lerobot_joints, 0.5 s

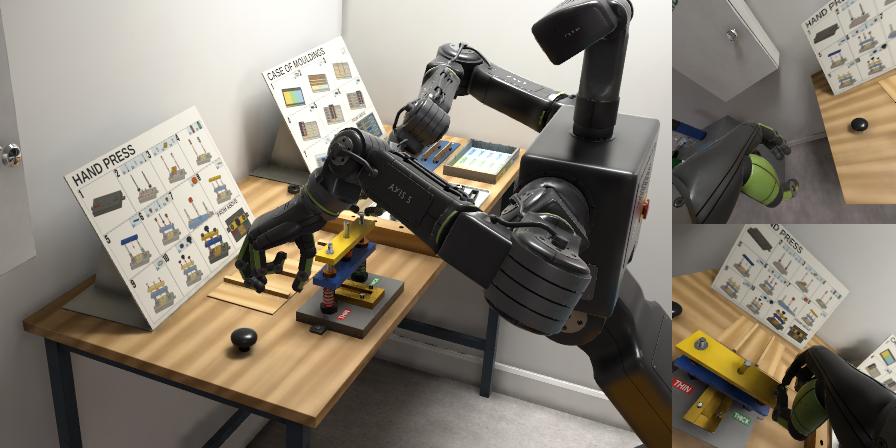R joints 102 19 -91 122 64 -95 103, 405 2 151, 1 1 -100, 100 -2 1, 4, tips 18 33 107, 18 58 108, 7 45 63, -10 42 56, -22 42 51. L joints 45 110 -24 129 86 -73 52, 348 418 235, 1 0 -100, -94 -34 -1, 36, tips 14 -21 124, 24 -72 125, 6 -72 126, -10 -40 66, -21 -39 60. Torso joints 341. Base. Camera -162 1338 828, 38 -82 -43, -90 -43 2
{"right_j1.pos": 101.6, "right_j2.pos": 19.1, "right_j3.pos": -91.3, "right_j4.pos": 121.9, "right_j5.pos": 63.8, "right_j6.pos": -94.9, "right_j7.pos": 103.1, "right_grip.pos": 4, "right_thumb_x.pos": 17.5, "right_thumb_y.pos": 32.7, "right_thumb_z.pos": 107.0, "right_index_x.pos": 18.3, "right_index_y.pos": 57.9, "right_index_z.pos": 108.1, "right_middle_x.pos": 6.7, "right_middle_y.pos": 45.1, "right_middle_z.pos": 63.0, "right_ring_x.pos": -10.0, "right_ring_y.pos": 42.0, "right_ring_z.pos": 56.1, "right_little_x.pos": -21.9, "right_little_y.pos": 42.1, "right_little_z.pos": 50.6, "left_j1.pos": 45.1, "left_j2.pos": 109.9, "left_j3.pos": -24.4, "left_j4.pos": 129.2, "left_j5.pos": 86.4, "left_j6.pos": -73.5, "left_j7.pos": 51.6, "left_grip.pos": 37, "left_thumb_x.pos": 14.5, "left_thumb_y.pos": -21.4, "left_thumb_z.pos": 124.2, "left_index_x.pos": 23.7, "left_index_y.pos": -72.0, "left_index_z.pos": 125.3, "left_middle_x.pos": 5.8, "left_middle_y.pos": -72.0, "left_middle_z.pos": 125.6, "left_ring_x.pos": -9.9, "left_ring_y.pos": -40.3, "left_ring_z.pos": 66.1, "left_little_x.pos": -21.4, "left_little_y.pos": -39.1, "left_little_z.pos": 59.6, "t1.pos": 340.8, "forward.pos": 0.0, "left.pos": 0.0, "turn_left.pos": 0.0}

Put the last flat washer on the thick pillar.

{"right_j1.pos": 101.4, "right_j2.pos": 19.4, "right_j3.pos": -91.4, "right_j4.pos": 122.5, "right_j5.pos": 63.6, "right_j6.pos": -95.0, "right_j7.pos": 103.3, "right_grip.pos": 0, "right_thumb_x.pos": 18.1, "right_thumb_y.pos": 38.9, "right_thumb_z.pos": 103.6, "right_index_x.pos": 19.5, "right_index_y.pos": 51.2, "right_index_z.pos": 104.7, "right_middle_x.pos": 6.7, "right_middle_y.pos": 44.4, "right_middle_z.pos": 62.6, "right_ring_x.pos": -10.5, "right_ring_y.pos": 41.4, "right_ring_z.pos": 56.8, "right_little_x.pos": -21.6, "right_little_y.pos": 42.1, "right_little_z.pos": 50.5, "left_j1.pos": 45.1, "left_j2.pos": 109.9, "left_j3.pos": -24.4, "left_j4.pos": 129.2, "left_j5.pos": 86.4, "left_j6.pos": -73.5, "left_j7.pos": 51.6, "left_grip.pos": 37, "left_thumb_x.pos": 14.6, "left_thumb_y.pos": -20.5, "left_thumb_z.pos": 124.3, "left_index_x.pos": 23.6, "left_index_y.pos": -72.3, "left_index_z.pos": 125.3, "left_middle_x.pos": 5.8, "left_middle_y.pos": -72.0, "left_middle_z.pos": 125.6, "left_ring_x.pos": -9.9, "left_ring_y.pos": -39.9, "left_ring_z.pos": 66.0, "left_little_x.pos": -21.2, "left_little_y.pos": -39.1, "left_little_z.pos": 59.6, "t1.pos": 340.8, "forward.pos": 0.0, "left.pos": -0.2, "turn_left.pos": 0.0}
